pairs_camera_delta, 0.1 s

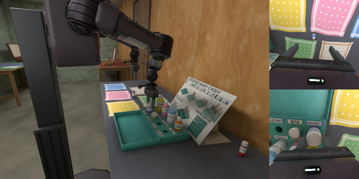R 110 109 939, -2 95 31, -41 -29 86, 51. L -7 -112 1249, -1 95 31, -26 -31 92, 110. Base. Camera 493, 1 -95 -32

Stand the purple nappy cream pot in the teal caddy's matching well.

R: position x=+0 y=+3 z=+2 grip=-5 | L: position x=+0 y=+0 z=+0 rotation rx=+0.1 ry=+0.0 rz=+0.0
